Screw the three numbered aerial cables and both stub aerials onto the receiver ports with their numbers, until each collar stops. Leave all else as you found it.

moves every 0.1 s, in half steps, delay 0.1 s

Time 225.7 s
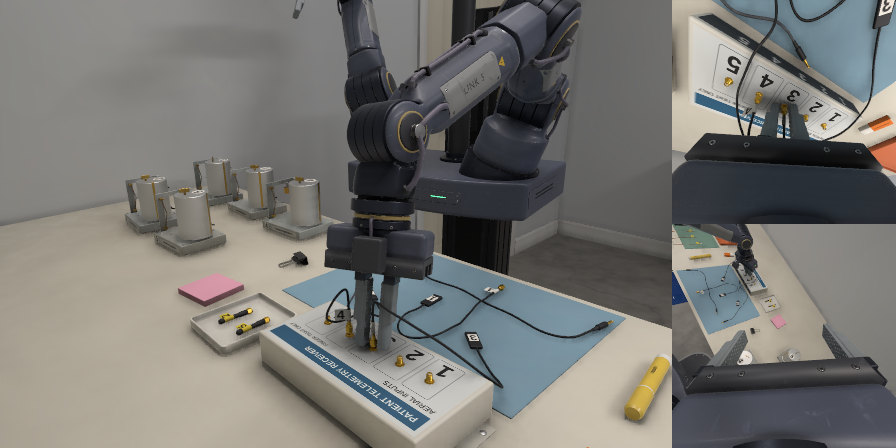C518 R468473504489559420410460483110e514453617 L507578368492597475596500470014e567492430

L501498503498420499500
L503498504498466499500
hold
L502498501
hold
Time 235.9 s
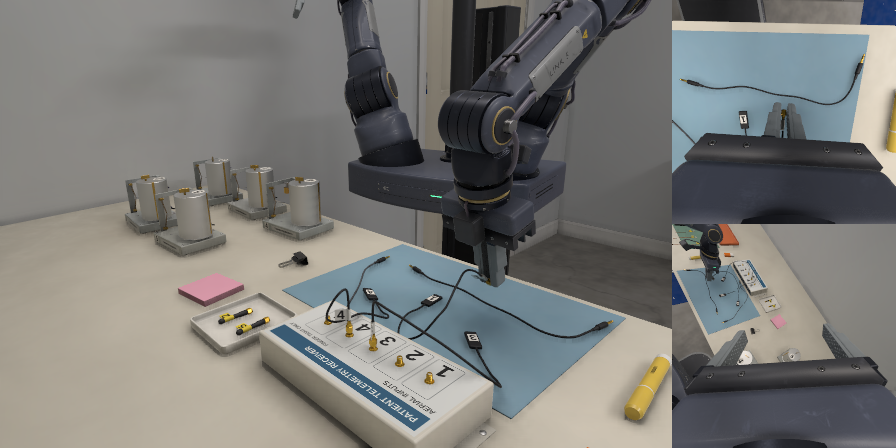C518 R468473504489559420410460483110e514453616 L550577402516597517559504419008e595478430

L458488431473512542500
L460490431473510540500
L460492431473510540500
L459492433473510540500
L461494434475510537500
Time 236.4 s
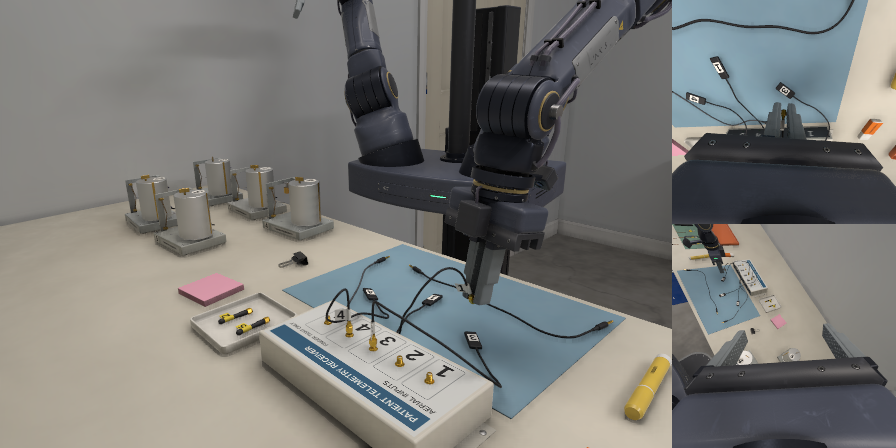C518 R468473504489559420410460483110e514453616 L539574384480598493548503412008e604478430

L463496435477508533500e530546479
L464502442484504528500
L467508446489502523500
L468508451491500518500
L475508456494500513500
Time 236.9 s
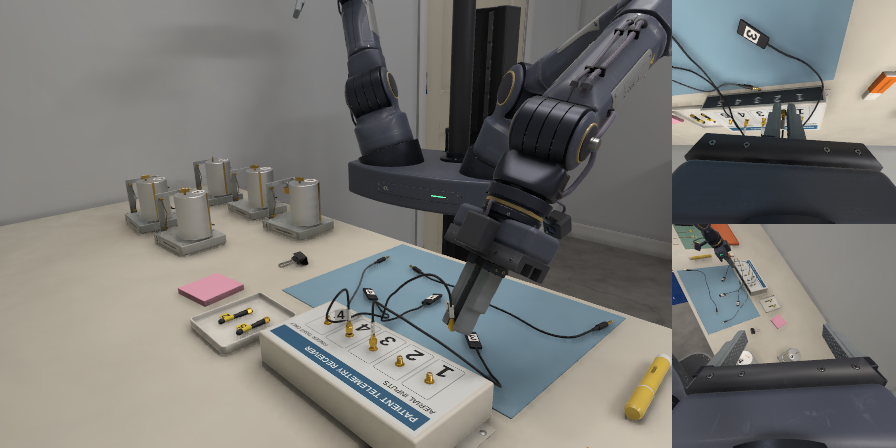C518 R468473504489559420410460483110e514453617 L528574365452585478542501409008e610492424

L478504463496500507500
L480500468
L481498471
L484498474
L488498483
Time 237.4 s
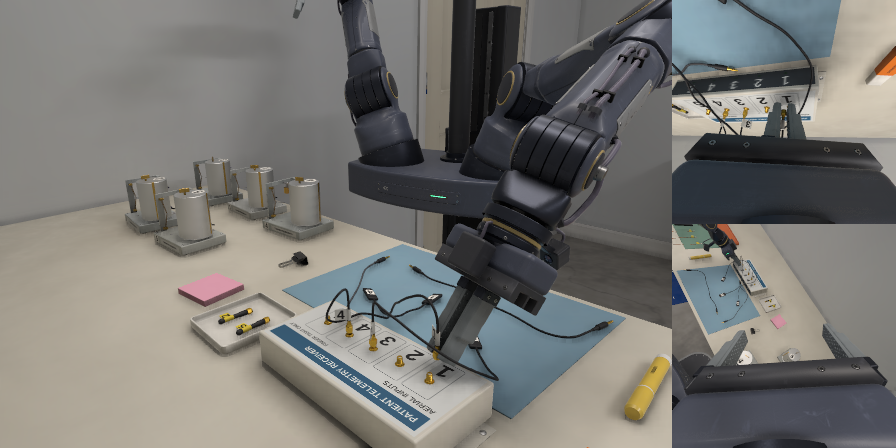C518 R468473504489559420410460483110e514453617 L523575356448582476542501409008e606499421

L494498490497498501500
L497498496
hold
L500498500
hold
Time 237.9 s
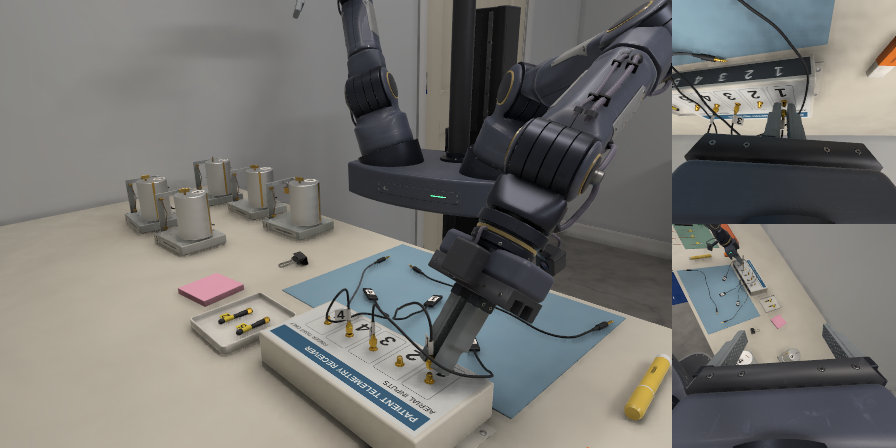C518 R468473504489559420410460483110e514453617 L521575353448582475543500410008e603501421

hold
hold
hold
hold
hold
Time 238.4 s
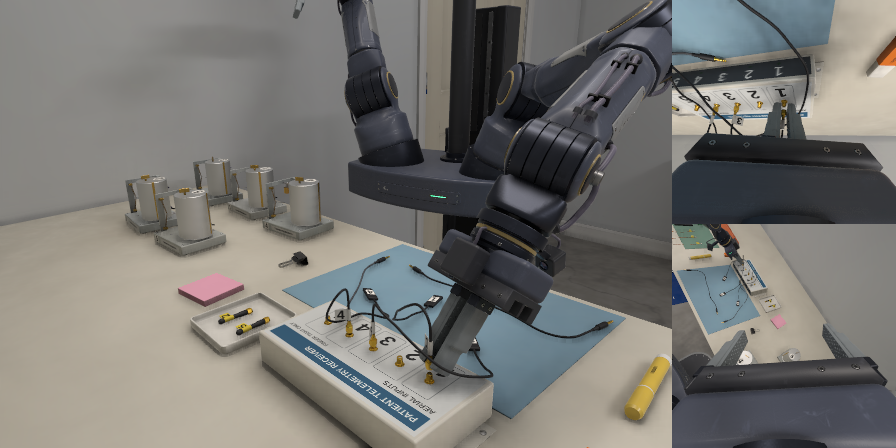C518 R468473504489559420410460483110e514453617 L521575353448582475543500410008e603501421

hold
hold
hold
hold
hold
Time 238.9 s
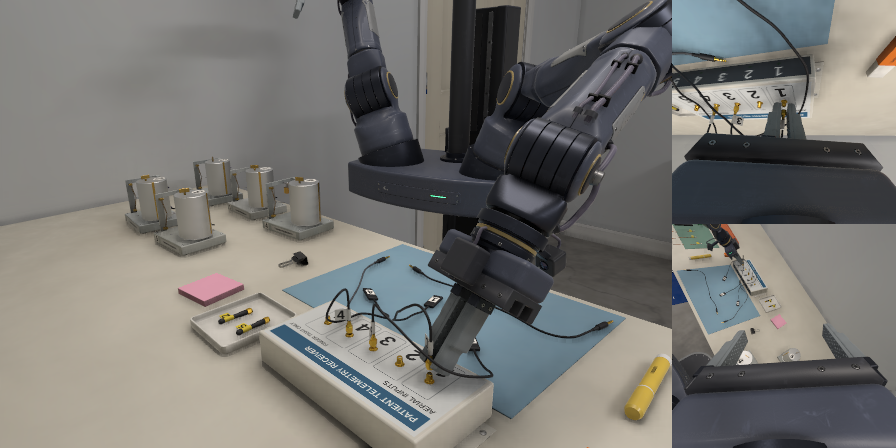C518 R468473504489559420410460483110e514453617 L521575353448582475543500410008e603501421

hold
hold
hold
hold
hold
